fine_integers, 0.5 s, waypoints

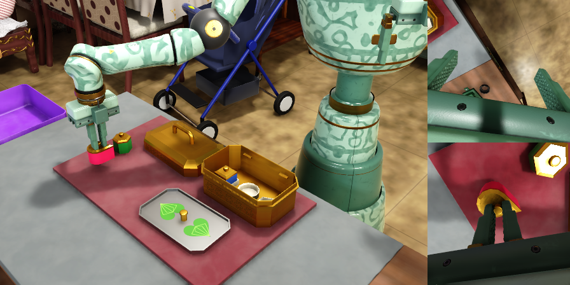R 223 -691 89, 1 0 -100, -59 81 -1, 12. L 348 -23 356, 0 0 -100, 0 100 0, 110. Base. Camera 1198 -446 750, -82 3 -57, 4 100 -1
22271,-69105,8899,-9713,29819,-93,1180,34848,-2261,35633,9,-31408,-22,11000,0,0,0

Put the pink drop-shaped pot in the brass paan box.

24199,-64062,12005,-17883,25699,-122,37,34818,-2257,35606,8,-31411,-8,11000,-3,-5,0
